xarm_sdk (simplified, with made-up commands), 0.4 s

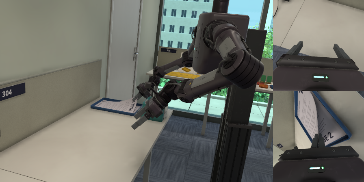R 453 -536 62, 62 40 -67, -57 -36 -74, 2. L 375 240 200, 68 2 -73, 2 -100 0, 110. Base. Camera 305 1292 602, 7 -97 -25, -99 -10 9
right.set_servo_cartesian([453.1, -535.9, 61.8, -132.2, 0.2, -57.2])
right.set_gripper_position(13)
left.set_servo_cartesian([375.2, 240.4, 199.5, -179.9, -42.8, 1.2])
left.set_gripper_position(850)
base.move(0.0, 0.0, 0.0)

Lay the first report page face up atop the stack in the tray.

right.set_servo_cartesian([445.6, -539.7, 49.5, -132.1, 0.3, -58.1])
right.set_gripper_position(0)
left.set_servo_cartesian([375.2, 240.3, 199.6, -179.9, -42.8, 1.2])
base.move(-0.1, 0.0, 0.0)
